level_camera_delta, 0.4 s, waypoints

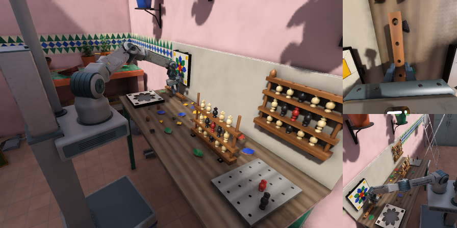R 40 514 1327, 19 97 11, -86 22 -47, 26. Base. Camera 564, 0 48 88, 100 -1 0

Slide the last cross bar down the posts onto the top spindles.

R483414365497501504475 B500500500
